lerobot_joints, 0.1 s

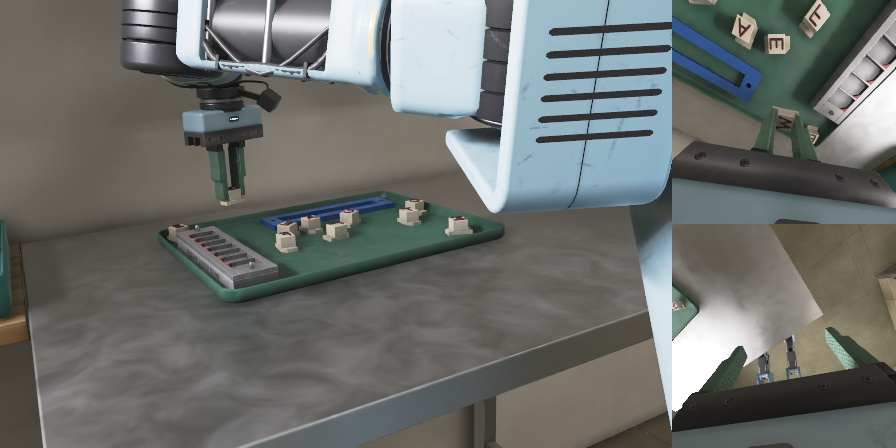R joints 152 38 -92 110 -58 98 -106, 406 -148 268, 0 0 -100, 0 -100 0, 110. L joints 132 59 -108 66 99 -86 51, 570 521 74, 1 1 -100, -71 71 0, 21. Torso joints 389. Base. Camera -366 416 263, 96 -5 -26, -7 -100 -5
{"right_j1.pos": 152.5, "right_j2.pos": 37.7, "right_j3.pos": -92.2, "right_j4.pos": 110.4, "right_j5.pos": -57.9, "right_j6.pos": 97.9, "right_j7.pos": -105.6, "right_grip.pos": 100, "left_j1.pos": 131.6, "left_j2.pos": 59.0, "left_j3.pos": -108.5, "left_j4.pos": 66.4, "left_j5.pos": 98.7, "left_j6.pos": -86.1, "left_j7.pos": 50.8, "left_grip.pos": 19, "t1.pos": 389.4, "forward.pos": 0.0, "left.pos": 0.0, "turn_left.pos": 0.0}

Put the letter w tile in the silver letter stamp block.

{"right_j1.pos": 152.5, "right_j2.pos": 37.7, "right_j3.pos": -92.2, "right_j4.pos": 110.4, "right_j5.pos": -57.9, "right_j6.pos": 97.9, "right_j7.pos": -105.5, "right_grip.pos": 100, "left_j1.pos": 133.8, "left_j2.pos": 65.0, "left_j3.pos": -107.6, "left_j4.pos": 76.0, "left_j5.pos": 97.3, "left_j6.pos": -87.9, "left_j7.pos": 51.2, "left_grip.pos": 0, "t1.pos": 389.3, "forward.pos": -0.1, "left.pos": -0.2, "turn_left.pos": 0.0}
